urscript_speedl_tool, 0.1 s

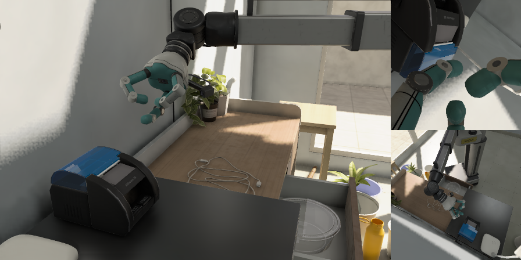R -93 224 637, -33 57 -75, -19 -82 -54, 10, tips 0 0 147, 17 9 109, -16 10 108. Camera 487, 0 37 93, 100 0 0

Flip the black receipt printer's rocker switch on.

speedl(in_tool([0.000, -0.091, 0.062, 0.00, 0.00, 0.00]), a=5)
rq_move(238)
set_thumb([0.000, 0.000, 0.000])
set_index([0.000, 0.000, 0.000])
set_middle([0.000, 0.000, 0.000])
